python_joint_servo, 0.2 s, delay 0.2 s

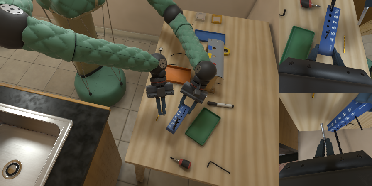R joints 103 26 -125 95 -129 73 -62, 934 -160 164, 61 -39 -69, 56 83 3, 7. L joints 57 14 -49 67 -112 77 -42, 978 -34 91, 10 -52 -85, -98 -20 0, 42. Torso joints 743. Camera 1144 -479 895, -40 36 -84, 68 74 -1
right.servo_j([1.794, 0.449, -2.187, 1.659, -2.251, 1.277, -1.075])
right.gripper.move(0.007)
left.servo_j([0.994, 0.242, -0.859, 1.164, -1.950, 1.351, -0.740])
left.gripper.move(0.042)
torso.move(0.743)

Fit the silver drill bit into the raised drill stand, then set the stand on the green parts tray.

right.servo_j([1.814, 0.380, -2.243, 1.726, -2.485, 1.457, -0.935])
right.gripper.move(0.000)
left.servo_j([1.022, 0.244, -0.851, 1.119, -1.870, 1.416, -0.901])
left.gripper.move(0.032)
